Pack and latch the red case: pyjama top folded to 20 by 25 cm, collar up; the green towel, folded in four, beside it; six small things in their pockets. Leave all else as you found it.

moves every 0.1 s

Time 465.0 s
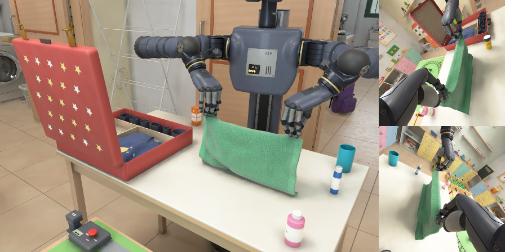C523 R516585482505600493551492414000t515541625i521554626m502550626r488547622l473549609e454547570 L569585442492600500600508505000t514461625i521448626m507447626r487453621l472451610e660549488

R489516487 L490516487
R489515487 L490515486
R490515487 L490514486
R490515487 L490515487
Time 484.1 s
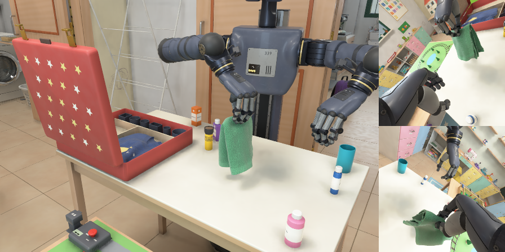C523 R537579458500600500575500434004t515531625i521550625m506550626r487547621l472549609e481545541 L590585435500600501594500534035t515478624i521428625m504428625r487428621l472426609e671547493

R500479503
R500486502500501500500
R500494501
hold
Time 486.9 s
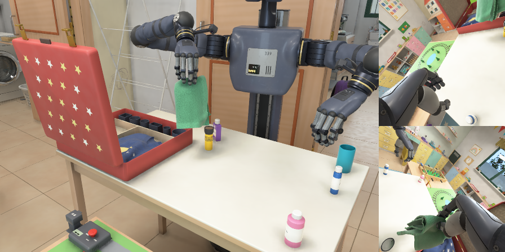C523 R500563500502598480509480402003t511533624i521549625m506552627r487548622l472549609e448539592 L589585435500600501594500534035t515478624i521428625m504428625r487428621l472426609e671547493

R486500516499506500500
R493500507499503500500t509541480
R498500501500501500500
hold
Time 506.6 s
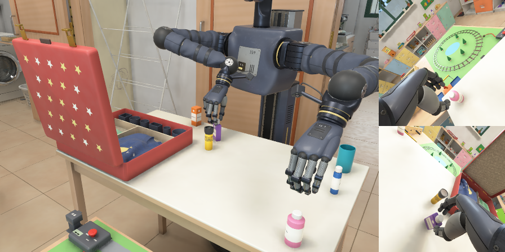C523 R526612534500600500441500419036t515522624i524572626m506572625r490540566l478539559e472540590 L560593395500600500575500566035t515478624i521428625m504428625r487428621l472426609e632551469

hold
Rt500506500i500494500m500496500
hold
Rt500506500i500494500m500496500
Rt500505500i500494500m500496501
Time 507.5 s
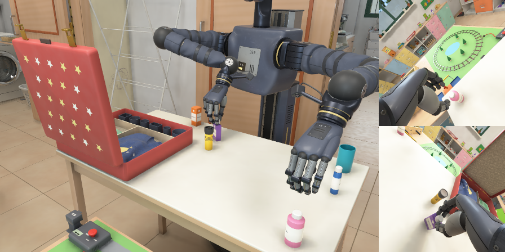C523 R526612534500600500441500419016t515531625i524561626m506563626r490540566l478539559e472540590 L560593395500600500575500566035t515478624i521428625m504428625r487428621l472426609e632551469

Rm500495500
Ri499500499m500494500
Rt500505499i499495499m500498499r500500499
Rt500511497i499493498m500497498r500500498l500500499
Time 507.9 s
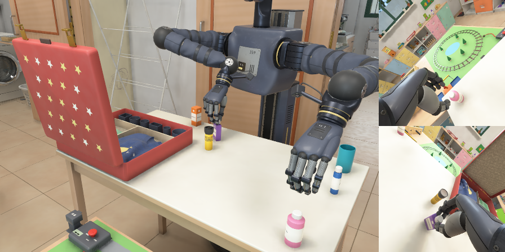C523 R526612534500600500441500419015t515529625i524560626m506558626r490540566l478539559e472540590 L560593395500600500575500566035t515478624i521428625m504428625r487428621l472426609e632551469

Rt500514496i499492498r500500497l501500497
Rm500496498r500500497
Rr500500497l501501497
Rt502512497m500495498r500500497l501501497
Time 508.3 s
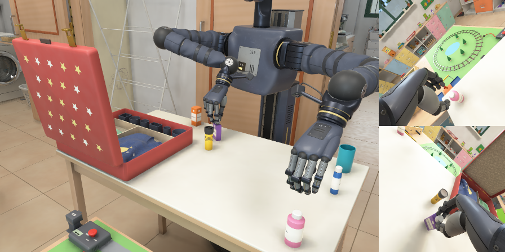C523 R526612534500600500441500419013t514532624i524559626m506559626r490540563l479539556e472540590 L560593395500600500575500566035t515478624i521428625m504428625r487428621l472426609e632551469

Ri498492498r500500497
Rr500500497l500500498
Rt502513496r500500497l500500498
R500497500i498492497m500494497l500500498
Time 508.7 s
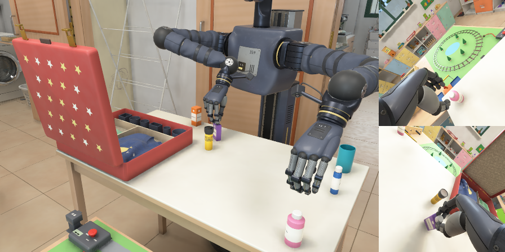C523 R526612534500600500441500419012t514531624i524559626m506559626r490540559l479540554e472540590 L560593395500600500575500566035t515478624i521428625m504428625r487428621l472426609e632551469

R500488500t502514496r500501498l500501498e501490502
R499477500e499483506
R498468501500499500500r500501499e498480510
R494465501500497500500t502515496i499491497r499501499l500501499e495479516
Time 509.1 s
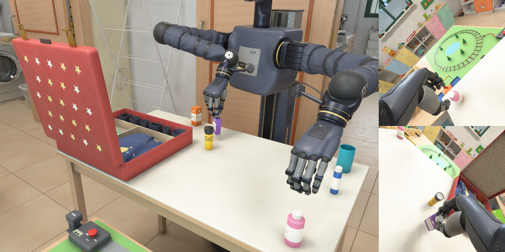C523 R526603534500600500441500419012t514532624i524559626m506559625r490541557l479541552e472534593 L561593395500600500575500566035t515478624i521428625m504428625r487428621l472426609e632551469

R486466502500494500500t502516495e491481525
R478471503500492500500i498491497r500501499
R471479504500491500500m499493497r500501499
R467487505500490500500
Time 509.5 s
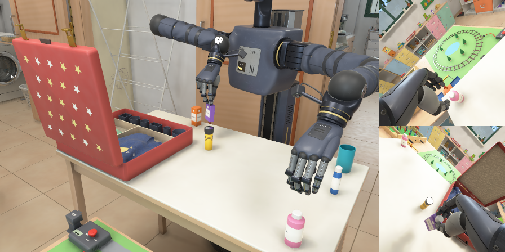C523 R517591535500600500450500413012t514532624i524559626m506559625r490542556l478542551e466528606 L561593395500600500575500566035t515478624i521428625m504428625r487428621l472426609e632551469

R464494506499489500500
R463498507499489500500
R463500509500489500500
R463500509500489500500e492508541
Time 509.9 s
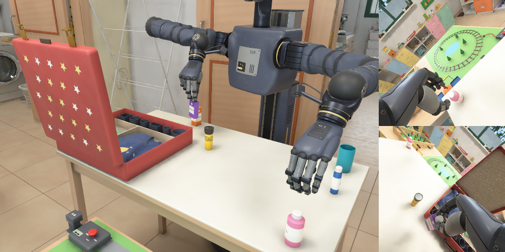C523 R502589538500600500465500406012t514532624i524559626m506559625r490542556l478542551e459532625 L560593395500600500575500566035t515478624i521428625m504428625r487428621l472426609e632551469

R463500509500489500500e495507538
R463500508500490500500
R463500508500490500500
R463500508500489500500
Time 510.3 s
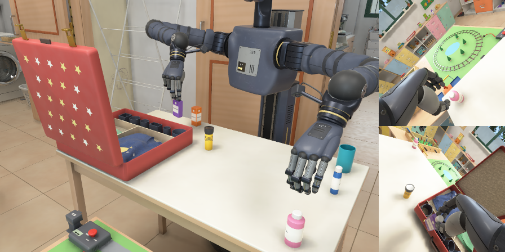C523 R485589542500600500480500402011t514532624i524559626m505558625r490542556l478542551e457536640 L560593395500600500575500566035t515478624i521428625m504428625r487428621l472426609e632551469

R463500507500489500500
R463502505500489500500
R465507503500490501500t503515496i498490496m500495498r500501500
R471512502500491501500
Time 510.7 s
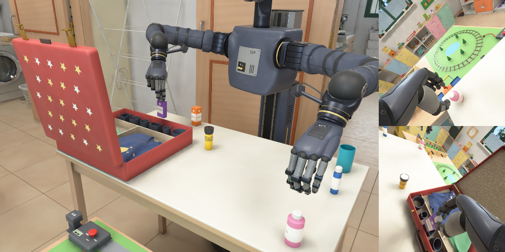C523 R470591544500600500496500400011t514532624i524559626m505558625r490542556l478542551e457541647 L560593395500600500575500566035t515478624i521428625m504428625r487428621l472426609e632551469

R481513500500494500500
R490510500500497500500
R496505500
hold
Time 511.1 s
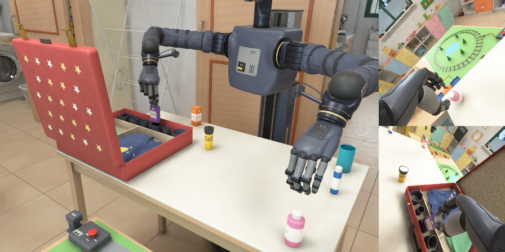C523 R464595544501600500502500400011t514532624i525559626m505558625r490543556l478542551e457544648 L560593395500600500575500566035t515478624i521428625m504428625r487428621l472426609e632551469

hold
R501500500e500497500
R501502500e500498500
R500504500e500500500
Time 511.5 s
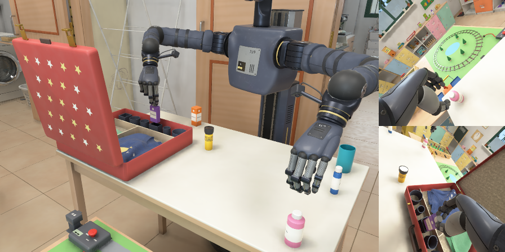C523 R464595544500600500502500400011t514532624i525559626m505558625r490543556l478542551e457544648 L560593395500600500575500566035t515478624i521428625m504428625r487428621l472426609e632550469

R500505500e500501500
R500505500
R500505500
R500505500
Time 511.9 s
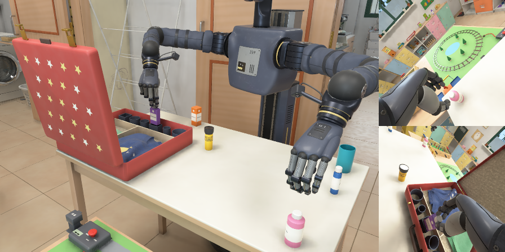C523 R464598544500600500502500400011t514532624i525559626m505558625r490543556l478542551e457544647 L560593395500600500575500566035t515478624i521428625m504428625r487428621l472426609e632550469

R500505500
R500506500
R500506501
R500506501
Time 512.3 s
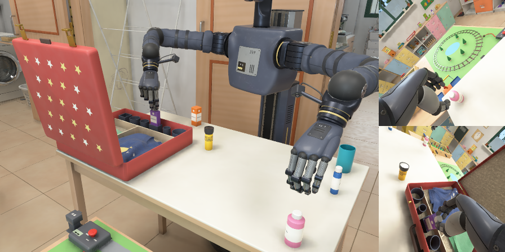C523 R464600544500600500502500400011t514532624i525559626m505558625r490543556l478542551e456545647 L560593395500600500575500566035t515478624i521428625m504428625r487428621l472426609e632550469

R500505500
R500505500
R500505500
R500506500
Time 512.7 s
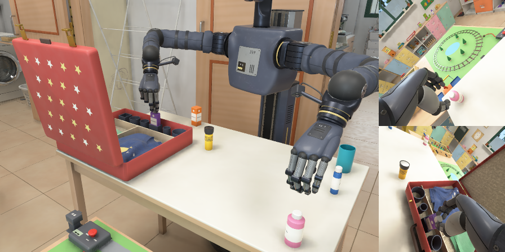C523 R464603544500600500502500400011t514532624i525559626m505558625r490543556l478542551e456547647 L560593395500600500575500566035t515478624i521428625m504428625r487428621l472426609e632550469

R500506500
R500505500
R500505500
R500505500
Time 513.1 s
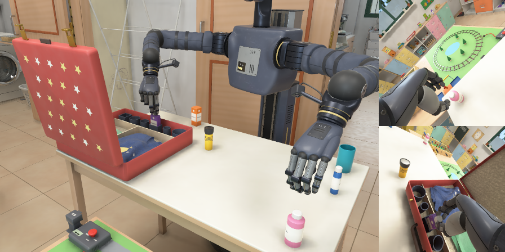C523 R464605544500600500502500400011t514532624i525559626m505558625r490543556l478542551e456548647 L560593395500600500575500566035t515478624i521428625m504428625r487428621l472426609e632550469

R500505501
R500506501
R500506500
R500505500
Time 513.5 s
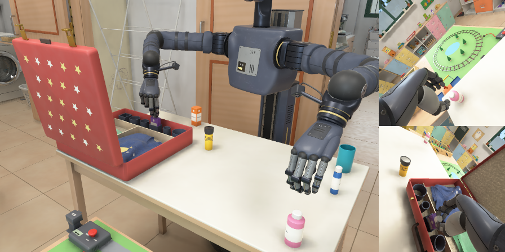C523 R464607544500600500502500400011t514532624i525559626m505558625r490543556l478542551e456549647 L560593395500600500575500566035t515478624i521428625m504428625r487428621l472426609e632550469

R500505500
R500506500
R500505500t504515495i497489496m501496498
R500505500
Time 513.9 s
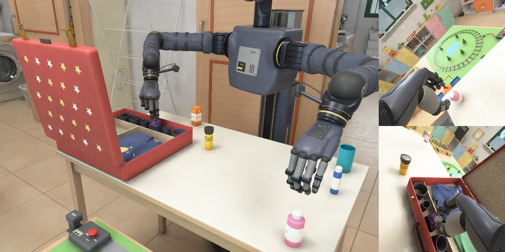C523 R464610544500600500502500400011t514532624i525559626m506558625r490543556l478542551e456550647 L560593395500600500575500566035t515478624i521428625m504428625r487428621l472426609e632550469

R500506501
R500500500
R500499500
hold
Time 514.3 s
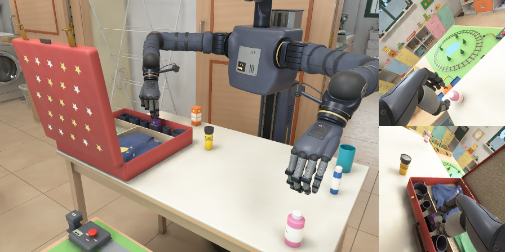C523 R464610544500600500502500400012t515532624i524559626m506558625r490543556l478542551e456550647 L560593395500600500575500566035t515478624i521428625m504428625r487428621l472426609e632551469

hold
hold
hold
Rt502510497i499493498m500498499
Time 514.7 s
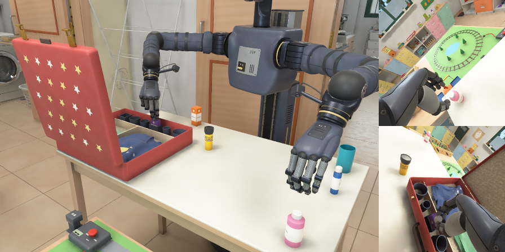C523 R464610544500600500502500400012t515532624i524559626m506558625r490543556l478542551e456550647 L560593395500600500575500566035t515478624i521428625m504428625r487428621l472426609e632550469

Rt500502500i500498500m500499500
Rt500499500i500501500m500501500
Rt500497500i499502500m500502500
Rt500497500i499504500m500504500
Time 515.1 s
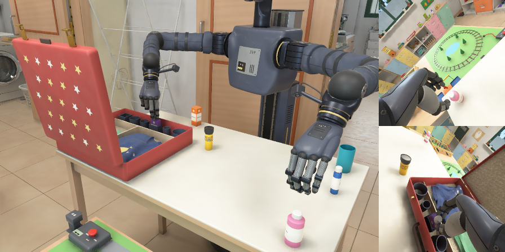C523 R464610544500600500502500400016t515529625i524561626m506560625r490543556l478542551e456550647 L560593395500600500575500566035t515478624i521428625m504428625r487428621l472426609e632550469

Rt500495500i500507500m500507500r500500501l500500501
Rt500495500i500507499m500507500r500499502l500499504
Rt500498500r500498506l500499503
Rr500499504l501498505
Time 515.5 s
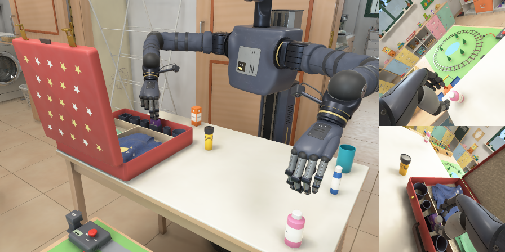C523 R464610544500600500502500400027t515525625i524568625m506567625r490541560l478541554e456550647 L560593395500600500575500566035t515478624i521428625m504428625r487428621l472426609e632550469

Ri499500500r500497504l500500503
Rr500498503l500500503
Rr500499503l500500502
Rr500500502
Rr500500502
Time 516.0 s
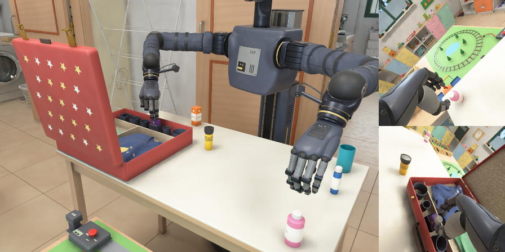C523 R464610544500600500502500400027t515526625i523568625m506567625r490539565l478540558e456550647 L560593395500600500575500566035t515478624i521428625m504428625r487428621l472426609e632550469

Rr500500502l500500501
R500497501t500495500i500506500m500506500r500501501
R500488501t500488500i500513500m500513500r500501501
R503479499l501499501
R512475495500501500500
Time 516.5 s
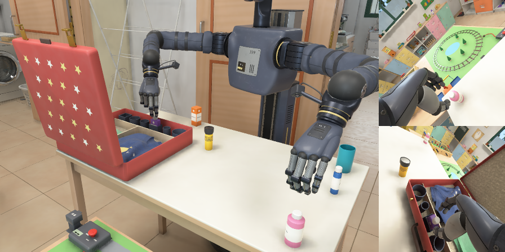C523 R464605544500600500502500400046t515517625i523578626m506578625r490540566l478540559e456548647 L560593395500600500575500566035t515478624i521428625m504428625r487428621l472426609e632550469

R522477490500502500500
R530485486500503501500
R535493483500503500500e500488476
R536498481500503500500
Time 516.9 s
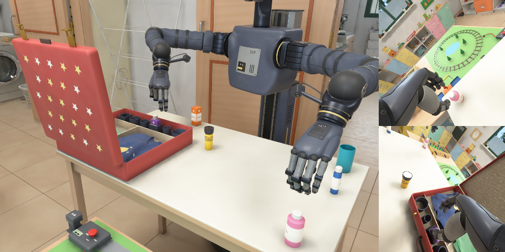C523 R476598538500600500498500400052t515514625i523581625m506580625r490540566l479539560e456543640 L560593395500600500575500566035t515478624i521428625m504428625r487428621l472426609e632550469

R536500480500503500500
R536501480500503500500
R535501479500503500500
R535501479500503500500
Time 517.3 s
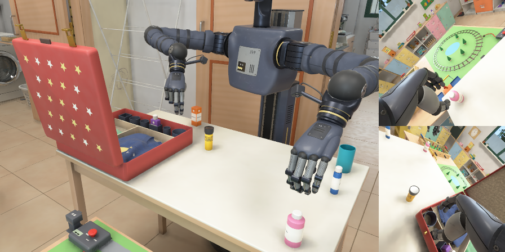C523 R492598529500600500493500400052t515514625i523581625m506580625r490540566l479539560e457542626 L560593395500600500575500566035t515478624i521428625m504428625r487428621l472426609e632550469

R535501479500503500500e508496463
R535502479e510496463
R534504478499502500500e512499463
R533508479
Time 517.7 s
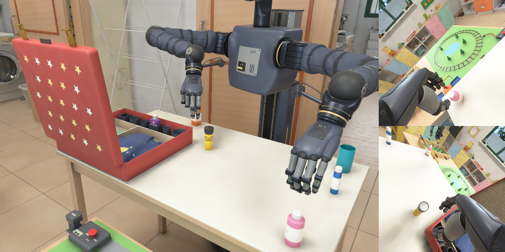C523 R507599520500600500490500401052t515514625i523581625m506580625r490540566l479539560e462541609 L561593395500600500575500566035t515478624i521428625m504428625r487428621l472426609e632550469

R529511481500501500500
R521511486
R513509492
R505505497
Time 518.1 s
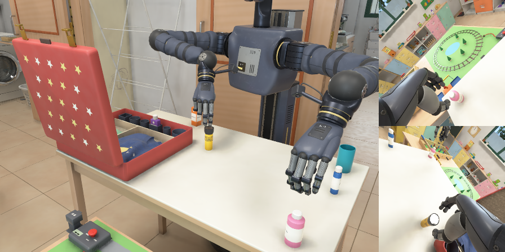C523 R517604514499600500489500401052t515514625i523581625m506580625r490540566l479539560e466544599 L561593395500600500575500566035t515478624i521428625m504428625r487428621l472426609e632551469

hold
hold
hold
R501507500t500502500i500499500
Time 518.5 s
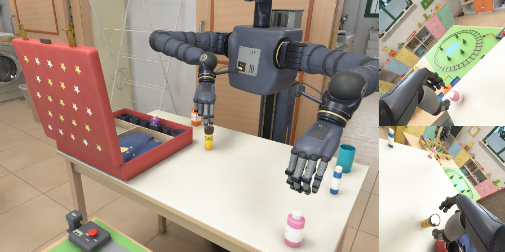C523 R517604513500600500489500401052t515514625i523581625m506580625r490540566l479539560e466544598 L560593395500600500575500566035t515478624i521428625m504428625r487428621l472426609e632551469

R501515500t501507499i500497500m500498500r500500499l500500499
R500518500500500499500t500501500i500498500r499500500l500501500
R500516500t500505500i500498500m500497500r500500499l500500499
R500510500t500497500m500499500r500500501l500500501
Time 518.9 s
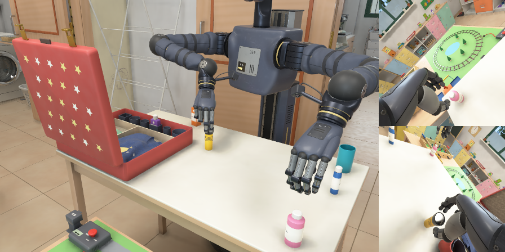C523 R517611513500600500489500401046t515517624i523578625m506578625r490540566l479540559e466549598 L560593395500600500575500566035t515478624i521428625m504428625r487428621l472426609e632551469

Rt500498500
hold
hold
R500500500t500504500i500496500m500496500r500500499
Rt500505500i500495500
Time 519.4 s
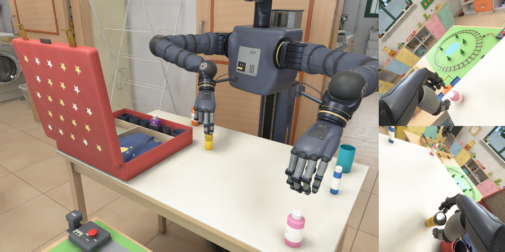C523 R517612513500600500489500401046t515516624i523577625m506577625r490540567l479539560e466549598 L560593395500600500575500566035t515478624i521428625m504428625r487428621l472426609e632551469

Rt500505500i500495500m500496500
Rt500504500i500495500m500496500
Rt500504500i500495500m500496500
Rt500504500i500495500m500496500
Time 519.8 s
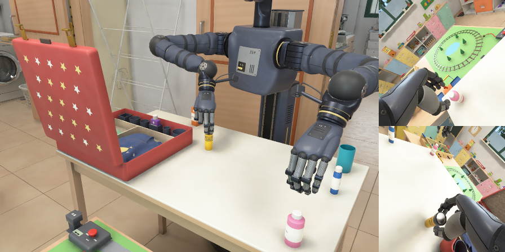C523 R517612513500600500489500401035t515522624i523571625m506572625r490540566l479539560e466549598 L560593395500600500575500566035t515478624i521428625m504428625r487428621l472426609e632551469

Rt500504500i500495500m500496500
Rt500499500i501500500m500496500
Rt500502500i500498500m500499500
Rt501509498i500496499m500498499r500500499l500500499
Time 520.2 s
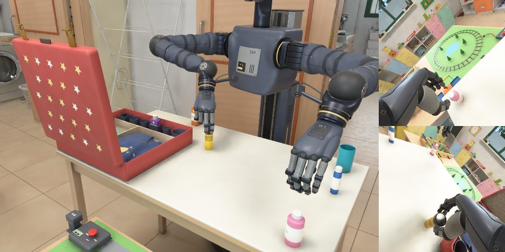C523 R517612513500600500489500401032t515522625i524568626m506569625r490540566l479539560e466549598 L560593395500600500575500566035t515478624i521428625m504428625r487428621l472426609e632551469

Rt501516496i499492498m500496498r500500497l501500497
Rt501519495i499491497m500493497
Rt501517496r500500497
Ri499490498m500492498r500500497l501500497
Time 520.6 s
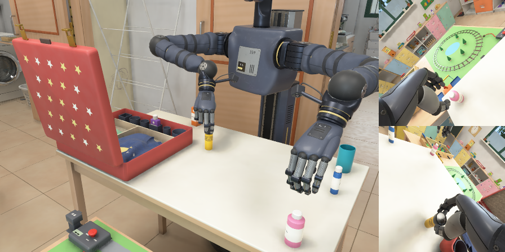C523 R517612513500600500489500401029t515524624i524568625m506569625r490540563l479539557e466549598 L560593395500600500575500566035t515478624i521428625m504428625r487428621l472426609e632551469

Rt502517496
Rr500500497
Rr500500497l500500498
R500498500
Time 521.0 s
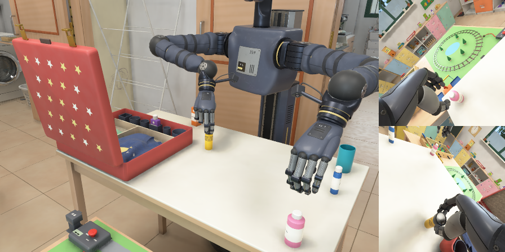C523 R517612513500600500489500401029t515524624i524568626m507569625r491540559l479539554e466549598 L560593395500600500575500566035t515478624i521428625m504428625r487428621l472426609e632551469

R500490500r500501497l500500498e500490501
R500481500
R500471500500501500500
R498465501m499492497r499501499l500501499
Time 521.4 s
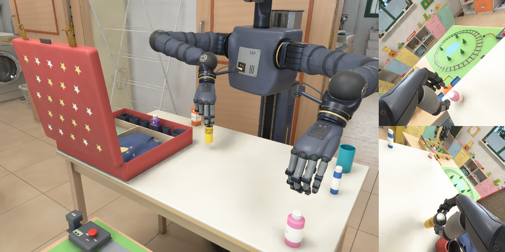C523 R517602513500600500488500401029t515524624i524568626m507569625r491540557l479539552e466544598 L560593395500600500575500566035t515478624i521428625m504428625r487428621l472426609e631551469

R494464505
R488467508500501500500
R483470512r500502499l500501499e494483519
R478475515500501500500e492483525
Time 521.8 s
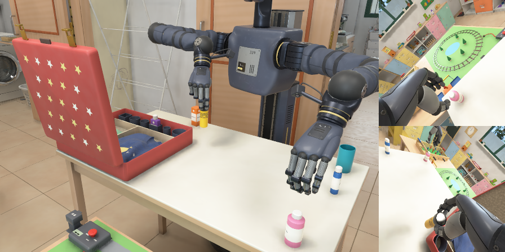C523 R511589517500600500487500401029t515524624i524568626m506568625r490542556l478541551e465536604 L560593395500600500575500566035t515478624i521428625m504428625r487428621l472426609e631551469

R474482517500502500500e491490528
R470488518500502500500
R469492519500502500500
R468494519500502500500
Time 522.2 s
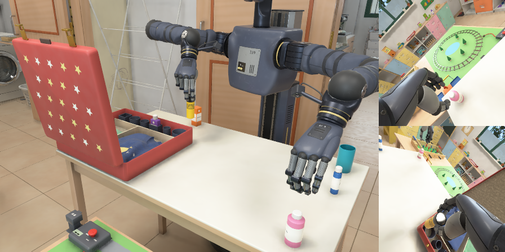C523 R498584525500600499484499401029t515524624i524568626m506568625r490543556l478541551e460534617 L560593395500600500575500566035t515478624i521428625m504428625r487428621l472426609e632551469

R468496519500502500500
R468496518501502500500
R468497518501502501500e496500528
R468498519500503501500e497501529
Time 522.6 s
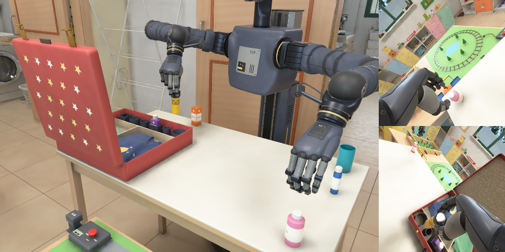C523 R484582533500600500481500402029t515524624i524568626m506568625r490543556l478541551e458536630 L560593395500600500575500566035t515478624i521428625m504428625r487428621l472426609e632551469

R469499520500503500500e498503528
R469500520500502500500e499504528
R468501520500502500500
R468501520500503500500
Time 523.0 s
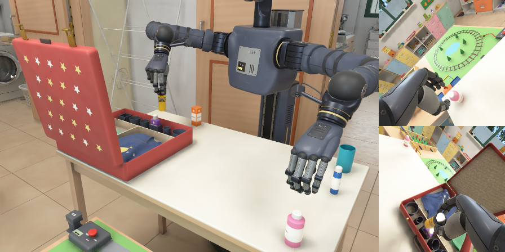C523 R470583541500600500477500403029t515524624i524568626m506568625r490543556l478541551e457538642 L560593395500600500575500566035t515478624i521428625m504428625r487428621l472426609e632551469

R469501520500503500500
R470501520500503500500
R470503520500503500500
R470506519500503500500
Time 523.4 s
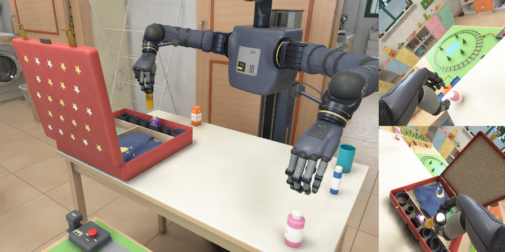C523 R457584550500600499473499404029t515524624i524568626m506568625r490543556l478541551e458541653 L560593395500600500575500566035t515478624i521428625m504428625r487428621l472426609e632551469

R478517514
R487527508501501500500e501508509
R493526504
R497517501
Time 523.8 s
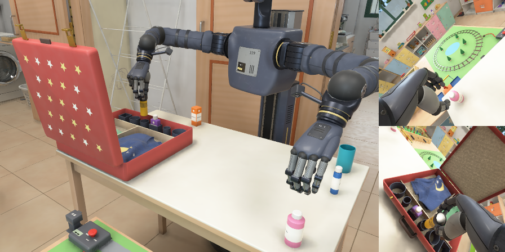C523 R451593553500600500471500404029t515524624i524567626m506568625r490543556l478541551e458545657 L560593395500600500575500566035t515478624i521428625m504428625r487428621l472426609e632551469

R500508501
hold
R500500500
Rt503517496i498490497l500501500
